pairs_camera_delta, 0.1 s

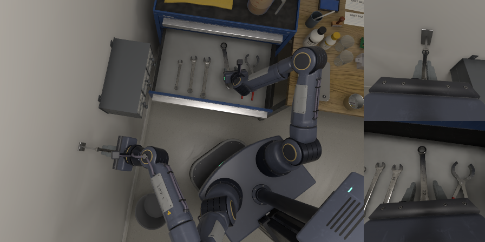R 256 -269 1342, -8 -51 86, 99 -13 1, 44. L -269 105 908, -83 -4 55, 15 -98 15, 10. Camera 1352, -1 -15 -99

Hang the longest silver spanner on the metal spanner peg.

R: position x=+0 y=-1 z=+2 | L: position x=-8 y=-1 z=+3 rotation rx=+1.0 ry=-6.9 rz=+1.1 grip=-10
